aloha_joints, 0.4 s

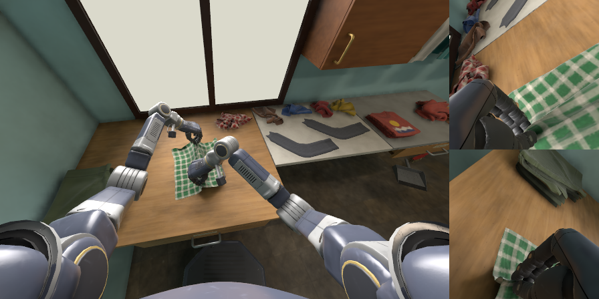R joints -1 34 -45 83 51 -80 -46, 395 106 829, 0 0 -100, -10 99 0, 0, tips 15 42 124, 22 52 126, 5 50 127, -13 47 121, -28 49 110. L joints 17 55 -32 42 60 -79 -71, 625 153 828, 0 0 -100, -31 95 0, 0, tips 17 -42 123, 17 -56 125, 4 -51 125, -12 -48 122, -28 -50 109. Torso joints 572. Base. Head 0 52. Camera 110 1 1426, 61 0 -79, 0 -100 0
[0.302, 0.966, -0.556, 0.729, 1.053, -1.382, -1.242, 0.00, 0.017, -0.042, 0.123, 0.017, -0.056, 0.125, 0.004, -0.051, 0.125, -0.012, -0.048, 0.122, -0.028, -0.050, 0.109, -0.013, 0.593, -0.793, 1.443, 0.895, -1.405, -0.806, 0.00, 0.015, 0.042, 0.124, 0.022, 0.052, 0.126, 0.005, 0.050, 0.127, -0.013, 0.047, 0.121, -0.028, 0.049, 0.110, 0.572, 0.000, 0.000, 0.000, 0.001, 0.906]

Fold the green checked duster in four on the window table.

[0.329, 0.978, -0.548, 0.878, 1.041, -1.487, -1.130, 0.00, 0.021, -0.075, 0.105, 0.020, -0.036, 0.116, 0.005, -0.042, 0.120, -0.012, -0.048, 0.122, -0.028, -0.050, 0.109, -0.024, 0.646, -0.770, 1.548, 0.915, -1.511, -0.699, 0.00, 0.020, 0.079, 0.103, 0.019, 0.030, 0.115, 0.005, 0.037, 0.119, -0.013, 0.047, 0.121, -0.028, 0.049, 0.110, 0.572, 0.000, 0.000, 0.000, 0.002, 0.906]
